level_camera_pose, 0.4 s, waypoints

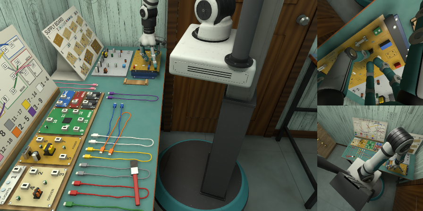R -44 610 1182, 0 100 0, -100 0 3, 14, tips 0 -15 147, 113 -37 129, 9 12 147, -9 12 147, -113 -37 129. Base. Camera 1461, 1 62 78, 100 -1 0
R489652545500600500400500503014t500500500i500500500m500500500r500500500l500500500 B500500500

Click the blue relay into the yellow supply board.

R452655547500600500400500504025t500495500m503504500r497505500l501500500
